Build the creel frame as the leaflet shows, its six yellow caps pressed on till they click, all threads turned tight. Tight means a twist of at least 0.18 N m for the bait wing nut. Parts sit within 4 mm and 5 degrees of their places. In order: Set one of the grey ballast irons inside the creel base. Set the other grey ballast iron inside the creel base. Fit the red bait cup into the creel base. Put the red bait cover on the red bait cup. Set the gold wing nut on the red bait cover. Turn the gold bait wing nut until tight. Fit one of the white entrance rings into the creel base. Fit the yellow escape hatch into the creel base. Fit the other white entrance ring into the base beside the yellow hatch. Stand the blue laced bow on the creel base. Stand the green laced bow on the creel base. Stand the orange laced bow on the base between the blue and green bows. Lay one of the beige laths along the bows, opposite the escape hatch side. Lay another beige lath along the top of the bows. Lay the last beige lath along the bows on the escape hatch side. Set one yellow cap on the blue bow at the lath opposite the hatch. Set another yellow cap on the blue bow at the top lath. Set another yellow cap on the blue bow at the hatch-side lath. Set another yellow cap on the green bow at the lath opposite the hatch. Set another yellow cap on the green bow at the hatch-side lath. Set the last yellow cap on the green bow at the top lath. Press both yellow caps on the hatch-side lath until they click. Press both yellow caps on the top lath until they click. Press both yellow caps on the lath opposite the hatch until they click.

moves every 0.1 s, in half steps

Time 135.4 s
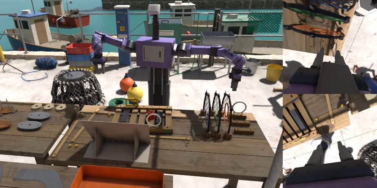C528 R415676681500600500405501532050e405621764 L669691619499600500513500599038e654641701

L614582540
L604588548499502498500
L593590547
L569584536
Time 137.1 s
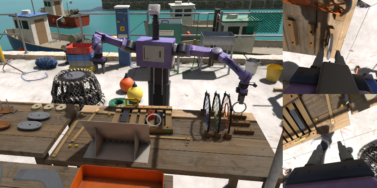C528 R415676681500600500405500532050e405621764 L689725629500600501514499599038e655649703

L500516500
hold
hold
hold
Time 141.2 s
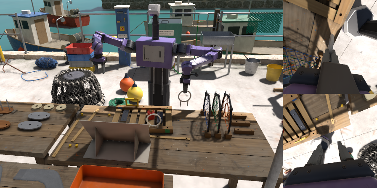C528 R415676681500600500405500532050e405621764 L585712654500600500494500600009e654646700

hold
B500500495
B500500481
B500500461
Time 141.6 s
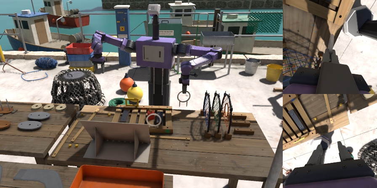C528 R413676684500600500406500535050e405621766 L582712652500600500497500600009e653646698

R497500503 L496498499 B500500445
L494498500 B500500438
B500500441
R499500503 B500500453
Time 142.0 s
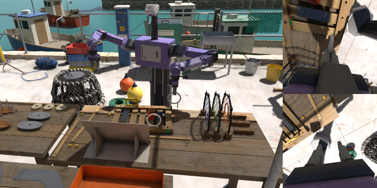C528 R399676707501600500413501550050e406621788 L561712646500600500514500599009e640645680

B500500473
R505498497
L506502499
hold
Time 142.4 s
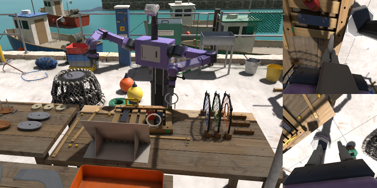C528 R398676710500600500415500552050e408621794 L558712646500600500517500599009e635645675

hold
R498500501
hold
hold
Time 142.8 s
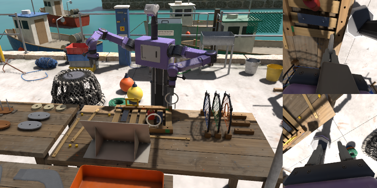C528 R398676710500600500415501552050e407621794 L558712646500600500517500599009e636646676

hold
L466496518500498500500
L430492535500496500500
L395488554500494500500
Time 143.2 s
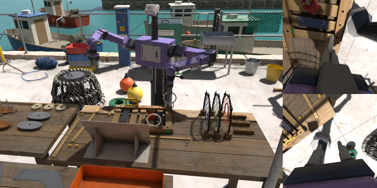C528 R398676710500600500415500552050e408621794 L552711649500600500515500599009e633643673

L380486561500494500500
L375486564500494500500e382428431
L381492562501494502500
L409510550501494502500
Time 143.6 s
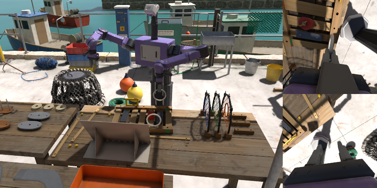C528 R398676710500600500415500552050e408621794 L532710658501600500512500599009e614630661

L439528534
L469530519
hold
hold
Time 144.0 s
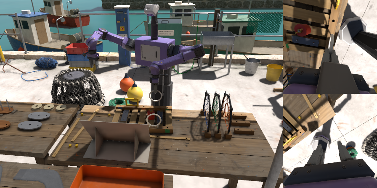C528 R398676710500600500415500552050e408621794 L527714662500600500510500599009e604628657

hold
hold
hold
L499506498
L501512497
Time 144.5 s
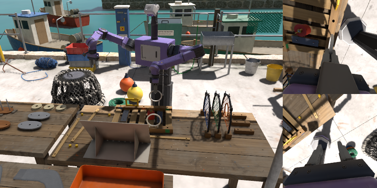C528 R398676710500600500415500552050e408621794 L526714662500600500510500599009e604628657

L502522499
L502530499
L500536500
L500538500e490520492
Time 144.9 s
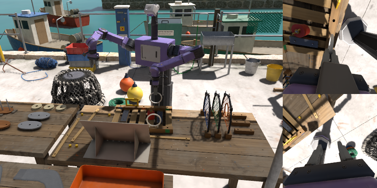C528 R398676710500600500415500552050e408621794 L527719662500600501510499599009e603630656

L500538500e490520492
L500536500e489520493
L500530500e490514495
L500520500e493508497
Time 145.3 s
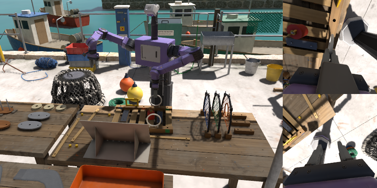C528 R398676710500600500415500552050e407621794 L527725662501600500510499599009e602633655

Le499506498
L501504502
hold
hold
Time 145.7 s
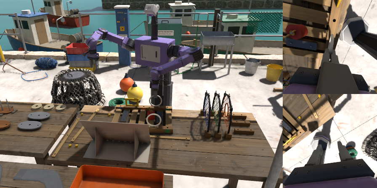C528 R398676710500600500415500552050e408621794 L527725662500600500510500599009e601633655

hold
L500502500502500499535
hold
hold
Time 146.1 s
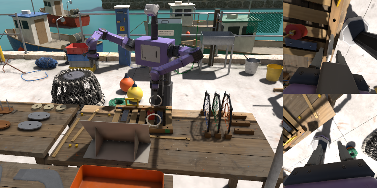C528 R398676710500600500415500552050e408621794 L527726662501600501511499599044e601633655

hold
L500494500
L503466498500502500500
L511436491499506503500
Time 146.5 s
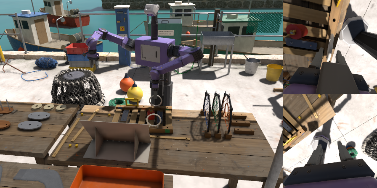C528 R398676710500600500415500552050e408621794 L527723661501600501511499599044e601633655

L534426475501518506500
L559438458502530511500
L578454444503540512500e622542555
L586462437504544514500e617556563
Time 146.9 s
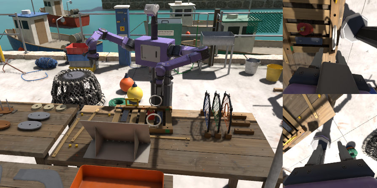C528 R398676710501600500415501552050e407621794 L536713655495600502527500596044e616633661

L588466433506546513500
L586466434506546513500
L586464437507546512500
L588464437507546512500
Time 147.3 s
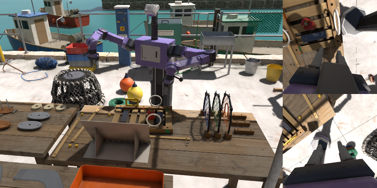C528 R398676710500600500415501552050e408621794 L550707644488599508551500586044e632642672

L588464437509546511500
L590466436509546511500
L589466435511546510500
L589464435511546510500
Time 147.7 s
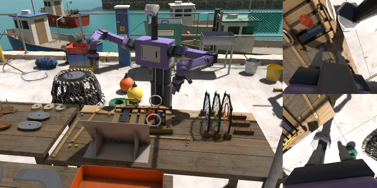C528 R398676710500600500415500552050e408621794 L564701634484597517572500570044e638647678

L588462437510546508500
L591464438511546507500
L591464438511546507500
L590464436513546506500
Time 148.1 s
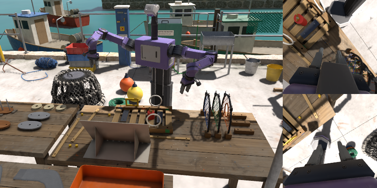C528 R398676710500600500415500552050e408621794 L579695624485595527587500549044e637646677

L590462436513546506500
L591462438514546503500
L593462437514546503500
L593462437515546502500
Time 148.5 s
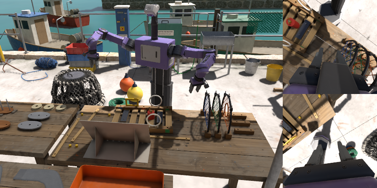C528 R398676710500600500415500552050e408621794 L594689614490592538597500524044e632641672

L593462437514546501500
L593464437514544501500
L592468440513544499500
L590472444513542499500e382488436
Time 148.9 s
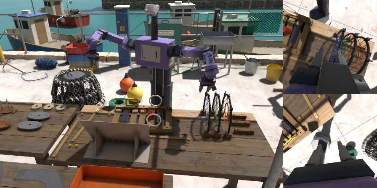C528 R398676710500600500415500552050e408621794 L610684604499588547600501500044e619634663

L571494467510534497500e417498455
L548516490505524497500e465502481
L524526504
hold
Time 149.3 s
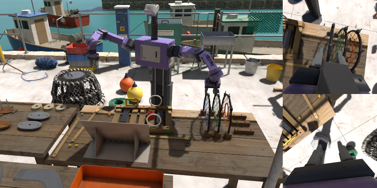C528 R398676710500600500415500552050e408621794 L618685601507587550599500486044e610634658

L505506501499502498500
hold
L499500498
hold
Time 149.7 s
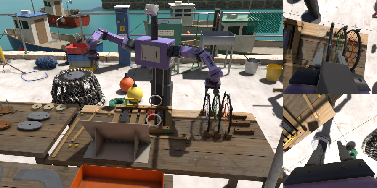C528 R398676710500600500415500552050e408621794 L618686601508587549599500486044e610634658

L500510507
L502530520e531494516
L504550530e548500525
L506562536
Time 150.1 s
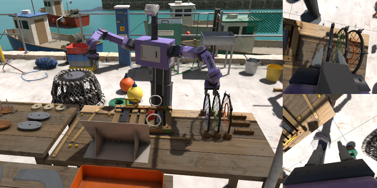C528 R398676710500600500415500552050e408621794 L618691604508587549599499486044e614634660

L504564537501498502500
L503562536
L501550529
hold
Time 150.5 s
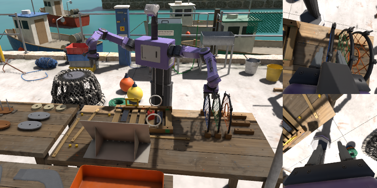C528 R398676710500600500415500552050e408621794 L619701610507586550599500486044e622637664

L501512509
hold
hold
hold
L502500499500500500460
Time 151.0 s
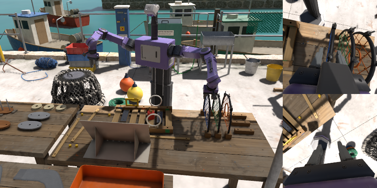C528 R398676710500600500415500552050e408621794 L619701610507586550599500486044e623637665

L502500499500500500460
L500500500500500500464
hold
L500484500
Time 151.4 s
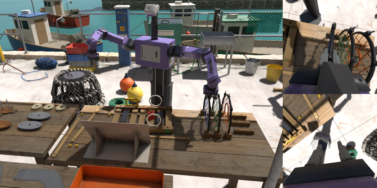C528 R398676710500600500415500552050e408621794 L619701610507586550599500486016e623637665

L500454500
L500422500
L498402501
L490402506e493448509
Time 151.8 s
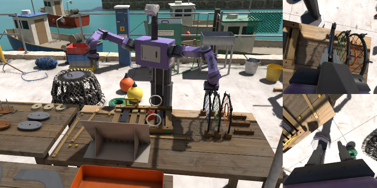C528 R398676710500600500415500552050e408621794 L619692610506587550599500487016e623634666

L472412512499496498500e490438511
L445426521500492500500e487428517
L419440532500488500500
L401446541500486500500
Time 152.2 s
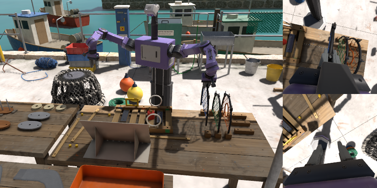C528 R398676710500600500415500552050e408621794 L612679613505587549599500490016e622623668

L390450545500484500500
L385450546501484502500
L385450546501484502500
L385450546503484501500
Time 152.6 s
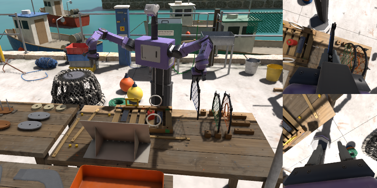C528 R398676710500600500415500552050e408621794 L594670620501587550600500498016e621615672

L387452545501484502500
L392454542501486502500e477466509
L405460536501488502500e483476506
L428470527501490502500
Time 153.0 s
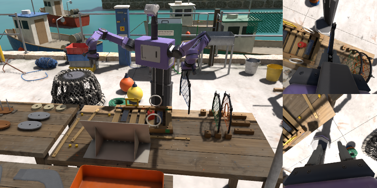C528 R398676710500600500415500552050e408621794 L576663627497587550600500507016e617609674

L456484517
hold
hold
L500498500
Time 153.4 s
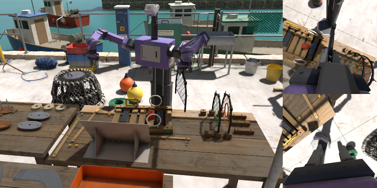C528 R398676710500600500415500552050e408621794 L571661629495586550600501509016e616607674

hold
hold
B505500492
B514500478
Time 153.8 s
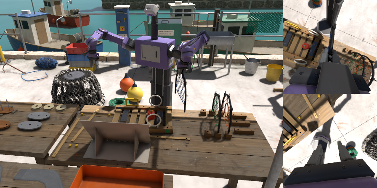C528 R397675711500600500415500553050e407621794 L569660628495587550600501508016e615607673

R497502499 L496500498 B526499460
B536498445
R488508496 L486502493 B544497434
R490506500 L488502497500502497500 B548497429
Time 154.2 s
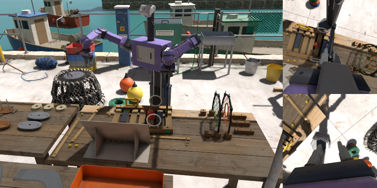C528 R380676722500600500425500566050e405621801 L537661612503586550600501492016e593607652

B548497427
B546497430
B541497436
L503496503 B534498449
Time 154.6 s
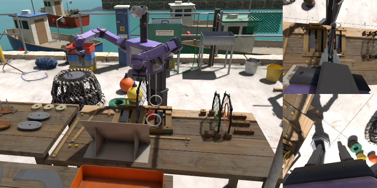C528 R363676738500600500439501579050e403621812 L495661600514586548596500472016e557607628

R503498500 B524499465
L507498500 B512499483
R508494499
L515498503500498503500
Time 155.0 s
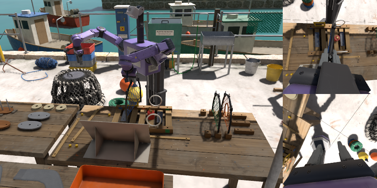C528 R359676742501600500443501582050e402621815 L485661598516586548595500468016e544607622

hold
R500500500
L494500498
hold
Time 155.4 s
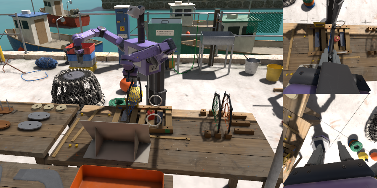C528 R360676742500600500443500582050e402621815 L486661599515586548595501469016e545607622

hold
hold
hold
R500500500
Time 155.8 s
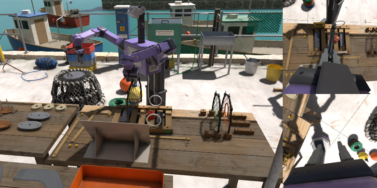C528 R360676742500600500443500582050e402621815 L486661599515586548595501469016e545607622

hold
hold
L474514526500496500500
L450530553500492500500
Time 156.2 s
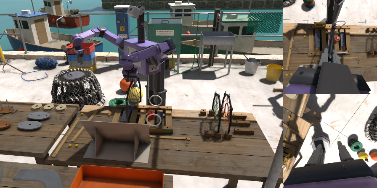C528 R360676742500600500443500582050e402621815 L484662600515586548595501470016e545607622

L424546579500488500500
L411550587500486500500
L406552591500484500500
L405554592499484502500
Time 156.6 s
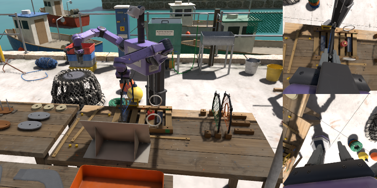C528 R360676742500600500443500582050e402621815 L470670614512586549597500477016e540607621

L407554593500484503500
L410554593500484503500
L411554591500484503500
L415556585500484500500
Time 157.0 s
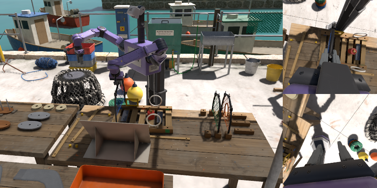C528 R360676742500600500443500582050e402621815 L456679629507586550599501485016e531607621

L435558564
L459556540500492500500
L482542519
hold
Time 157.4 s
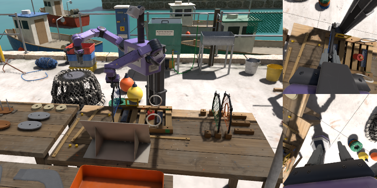C528 R360676742500600500443500582050e402621815 L448688636505586550599500490016e523608621

hold
hold
hold
hold
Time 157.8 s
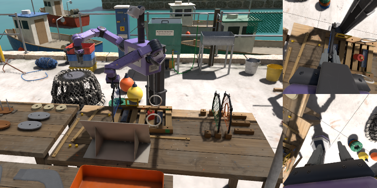C528 R360676742500600500443500582050e402621815 L449688636505586550599501490016e522608621

L498506499
L498512499
L498522499
L500530500
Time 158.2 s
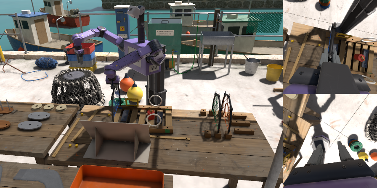C528 R360676742500600500443500582050e402621815 L448690636505586550599501490016e522609621

L500536500
L500538500
L500538500
L500536500
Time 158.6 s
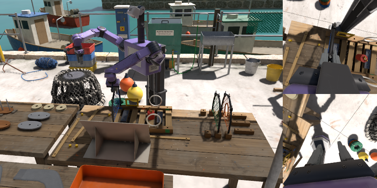C528 R360676742500600500443500582050e402621815 L448697636505586550599501490016e520611619

L502530501
L500520500
L500510500
hold
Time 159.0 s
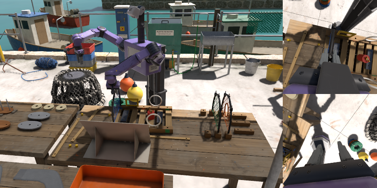C528 R360676742500600500443500582050e402621815 L448700636505586550599501490016e519612619

hold
hold
L500502500500500500529
hold
hold
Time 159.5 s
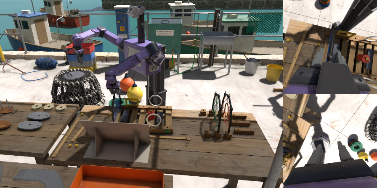C528 R360676742500600500443500582050e402621815 L448700636505586550599501490045e519612619

hold
L501496498
L499478487
L499456474
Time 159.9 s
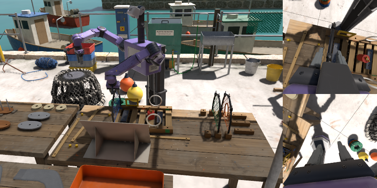C528 R360676742500600500443500582050e402621815 L448699635505586550599501490045e519612619

L498438464
L498434462
L498444469
L496460478
